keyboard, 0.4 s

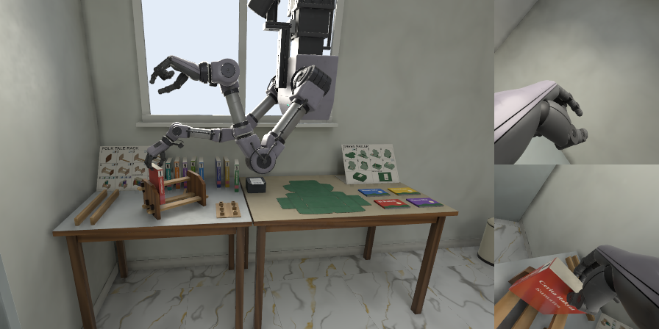R -461 400 1286, -20 96 19, -77 -3 -64, 21, tips 14 29 124, 22 65 125, 5 65 125, -12 43 55, -28 40 50. L -279 -3 853, -76 62 -21, 64 77 -3, 12, tips 15 -27 124, 22 -65 125, 5 -43 74, -11 -40 66, -27 -38 59. Base. Camera 1438, 1 28 96, 100 -2 0

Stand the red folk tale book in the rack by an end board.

R> a6 f17 k1 x15
